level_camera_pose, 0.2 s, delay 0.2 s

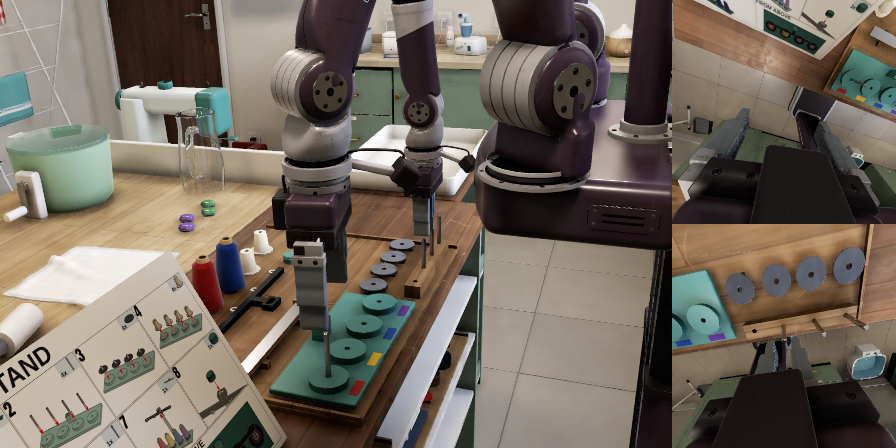R 140 529 1273, 1 100 0, 36 0 93, 22. L -28 367 706, 0 100 1, 19 -1 98, 94. Base. Camera 650, -2 38 93, 100 4 0
R535632568501600500536500593022 L493592427500600501519499598094 B500500500

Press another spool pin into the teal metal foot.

R535642568501600500536500593022
